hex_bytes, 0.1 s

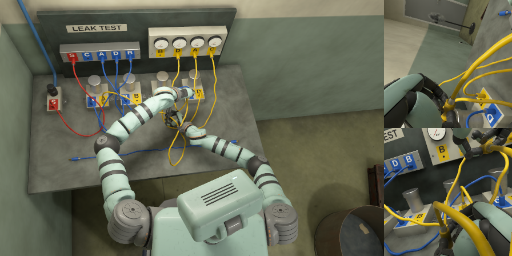R 48 1250 614, -86 50 12, 14 1 99, 0, tips 16 28 91, 15 50 92, 5 29 66. L 132 1149 696, 3 84 54, -95 19 -25, 0, tips 14 -27 90, 15 -49 92, 5 -29 67. Base. Camera 1340, 13 90 41, 99 -14 0

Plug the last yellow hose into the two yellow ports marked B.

800800800800800800FFF8008008008008008008008008007FE7EC7FF800800800FFF800800800800800800800800800800800800
